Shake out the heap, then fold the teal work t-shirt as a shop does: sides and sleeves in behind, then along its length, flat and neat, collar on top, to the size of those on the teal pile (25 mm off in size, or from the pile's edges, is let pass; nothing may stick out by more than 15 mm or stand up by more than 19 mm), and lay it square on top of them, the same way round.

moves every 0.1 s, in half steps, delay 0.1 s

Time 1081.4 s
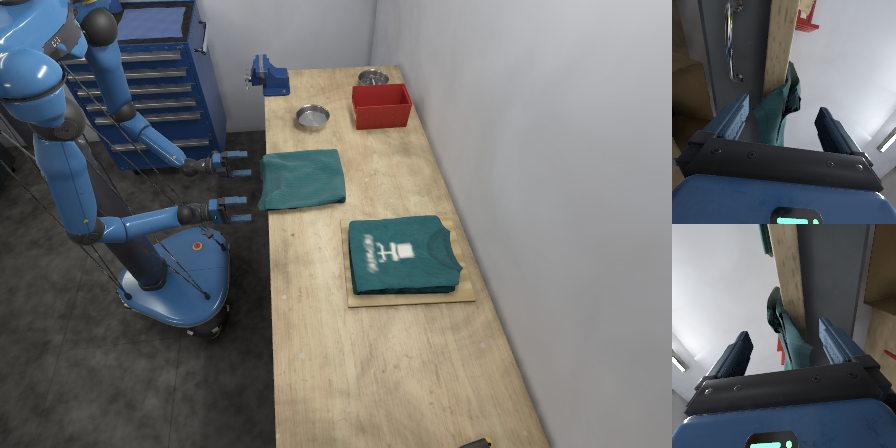C554 R423780461599500513500600500092e315738407 L415780520599500513500400500088e297739546

R505482488 L502482513
R505484488501500502485 L503484512500500500489
R508486489 L507486510
R514488491500500500497 L511490508500500500496
R520492495 L517490507
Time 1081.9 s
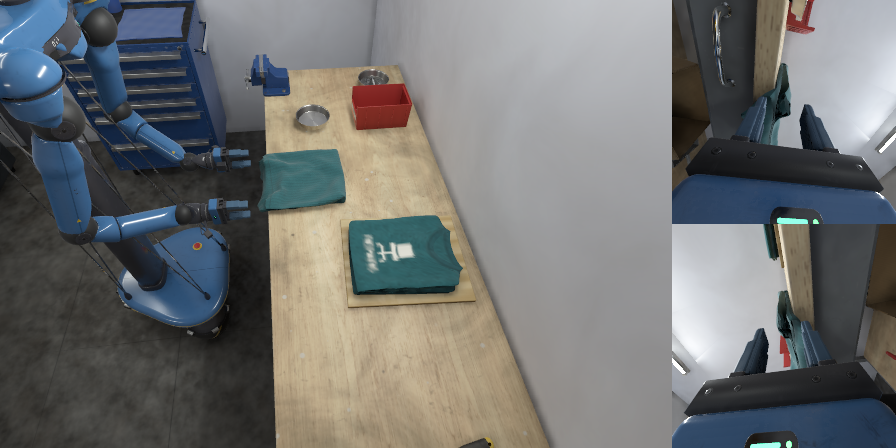C554 R424776458599501512499600500048e311737407 L416776523599500513500400500049e293738545

R523492498 L521492507
R521494497 L521496507
R516498497 L515498504
R509500500
R503498501500500500497 L502498499500500500497
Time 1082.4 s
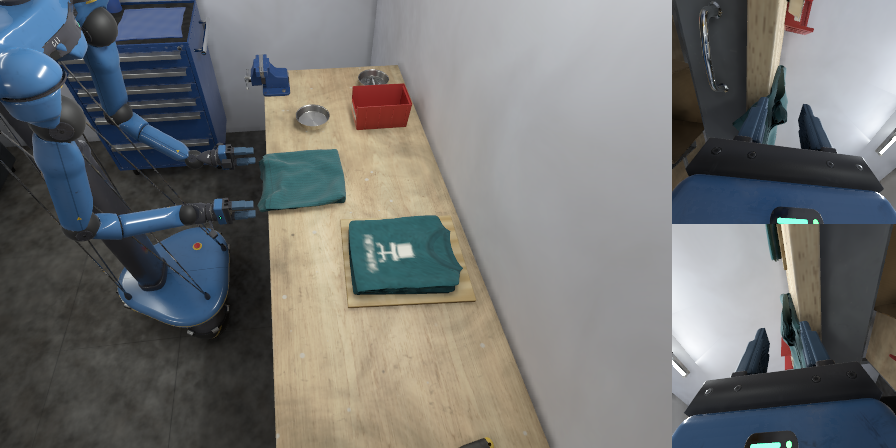C554 R430775457599500512500600500045e312738411 L421774525599500513500400500045e295739542

L500500500
hold
hold
hold
hold
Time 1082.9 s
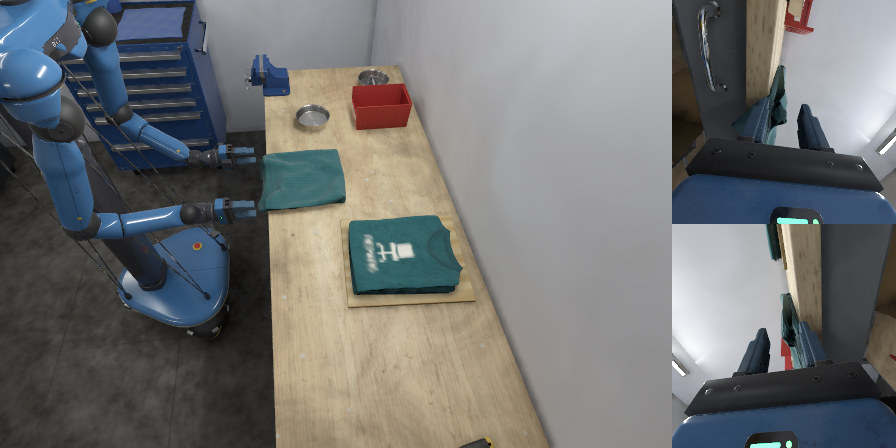C554 R430774457599500513500600500042e312738411 L421774525599500513500400500042e295739542

hold
R498512505500500500512 L499510494499500498512
R495522513500500500523 L499520489499500498523
R496526515 L500526487
R496528515499500498534 L500526487500500500534
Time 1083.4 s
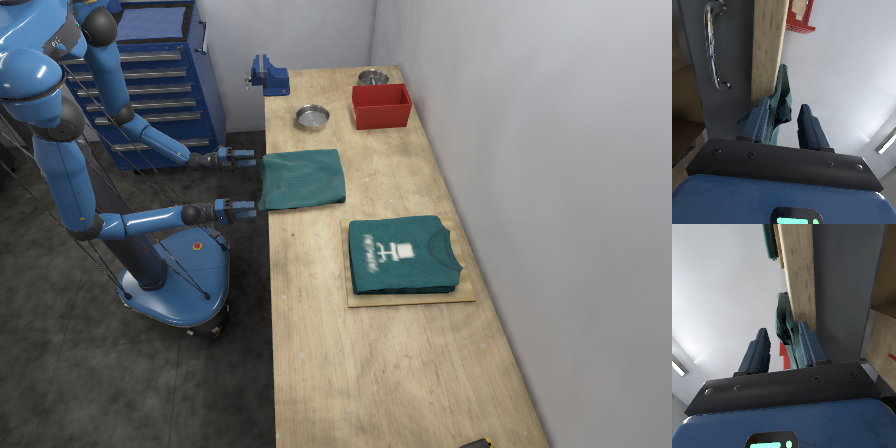C554 R429777459599500512500600500042e313739411 L421777524599499513499400500048e297740542

R496526515 L500526487
R497524512 L501524488
R507514510 L510514493
R521504506 L521504501
R526500503 L524502504
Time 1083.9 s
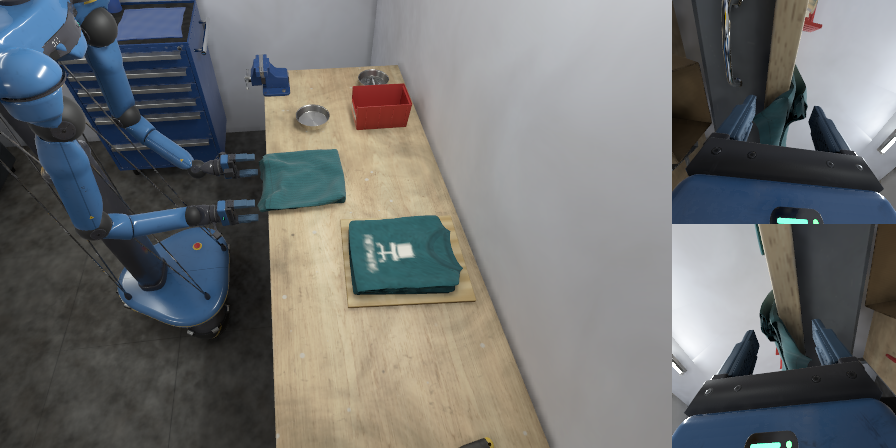C554 R430783462599499512501600500076e318740413 L423783521599499513499400500076e302741541

R526500503 L526500503
R524500504 L526498503
R522500505500500500488 L523500502499500503488
R514496502 L513496500
R504494500501500502476 L504494500500500500476
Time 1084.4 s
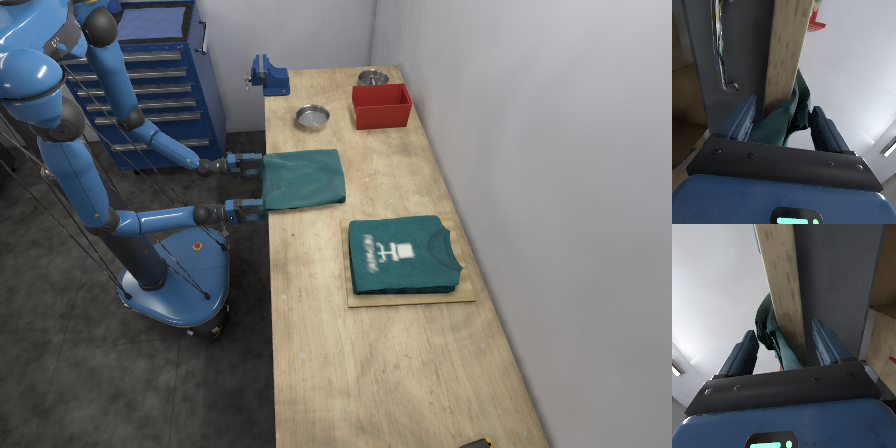C554 R437783463599499512501600500076e322741418 L429783522599500513500400500076e306742538

R498494501 L498494501
R498492501500500500464 L498494501500500500464
R500492500 L500494500
R500494500500500500481 L502492499500500500490
R500494500 L500492500500500500490
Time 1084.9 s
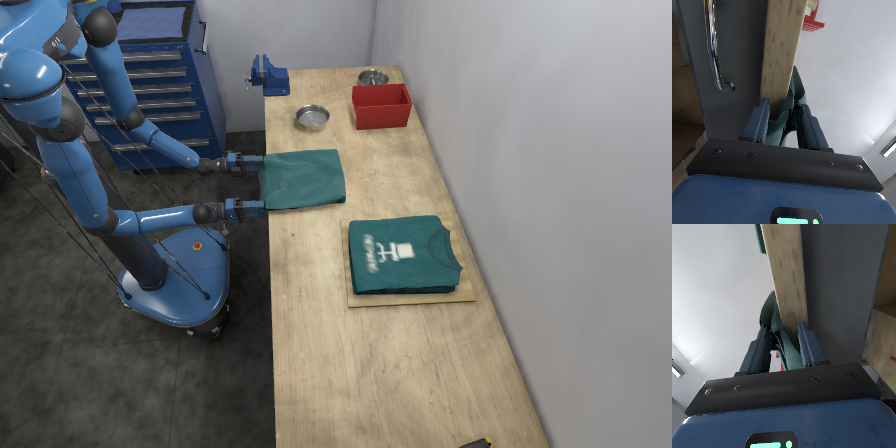C554 R437781463599500512500600500033e322741417 L429781522599500513500400500037e306742538

R500494500 L500494500
R500496500 L500496500500500500497
hold
hold
R500500500500500500486 L500500500500500500490
